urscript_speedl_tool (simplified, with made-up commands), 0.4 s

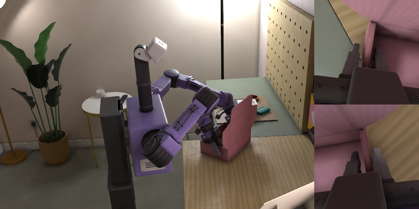R 233 1016 1570, 41 85 -34, -64 0 -77, 28. L 383 1020 1754, 40 85 -34, -64 0 -77, 28. Base. Camera 1063, -4 42 91, 100 8 0

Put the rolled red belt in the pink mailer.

right: speedl(in_tool([0.101, 0.031, -0.249, 0.14, -0.12, -0.33]), a=5)
right: rq_move(179)
left: speedl(in_tool([0.107, -0.026, -0.248, 0.06, -0.15, -0.13]), a=5)
left: rq_move(179)
set_base([0.000, 0.000, 0.000])
